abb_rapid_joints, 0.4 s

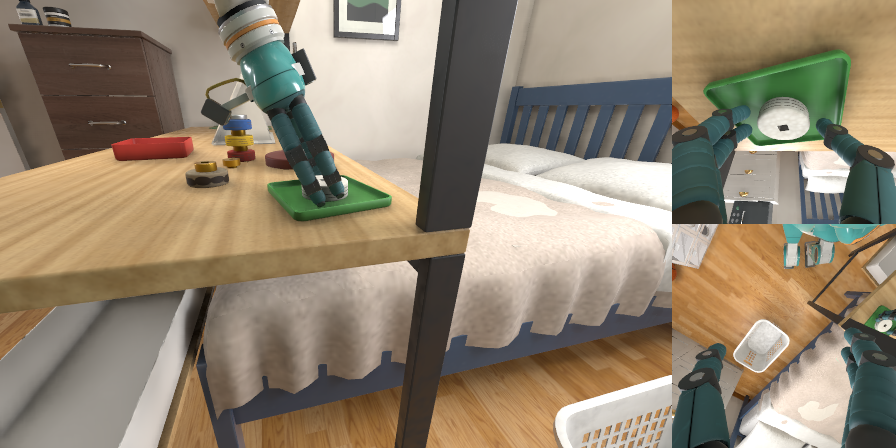R joints 156 73 -67 106 138 -115 -8, 335 -161 363, 0 0 -100, 0 100 0, 126, tips 0 -75 146, 12 74 147, -12 74 147. L joints 107 106 -85 134 -88 49 96, 437 255 25, 27 -31 -91, 75 67 -1, 72, tips 0 45 146, 12 -45 146, -12 -44 147. Torso joints 350. Base. Head 34 23. Camera 168 52 107, 76 52 -39, 56 -83 0
T_ROB_R: MoveAbsJ [155.9,73.0,-67.2,106.1,138.0,-115.4,-7.8], vmax, fine, tool0;
T_ROB_R: g_MoveTo 126.1;
T_ROB_R: Set_thumb [0.0,-74.9,145.6];
T_ROB_R: Set_index [11.5,73.6,146.7];
T_ROB_R: Set_middle [-11.5,73.6,146.7];
T_ROB_L: MoveAbsJ [107.1,105.6,-85.4,134.5,-87.8,49.0,95.6], vmax, fine, tool0;
T_ROB_L: g_MoveTo 72.2;
T_ROB_L: Set_thumb [0.0,44.9,145.5];
T_ROB_L: Set_index [11.5,-44.6,146.4];
T_ROB_L: Set_middle [-11.5,-44.1,146.9];
Set_torso [349.7];
Set_base [0.0,0.0,0.0];
Set_head [34.0,22.8];

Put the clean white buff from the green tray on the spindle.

T_ROB_R: MoveAbsJ [155.9,73.0,-67.2,106.0,138.0,-115.4,-7.9], vmax, fine, tool0;
T_ROB_L: MoveAbsJ [106.9,105.6,-85.5,134.5,-88.1,48.9,95.8], vmax, fine, tool0;
T_ROB_L: g_MoveTo 51.1;
T_ROB_L: Set_thumb [0.0,32.9,145.5];
T_ROB_L: Set_index [11.5,-32.2,147.2];
T_ROB_L: Set_middle [-11.5,-32.2,147.0];
Set_head [33.9,22.8];
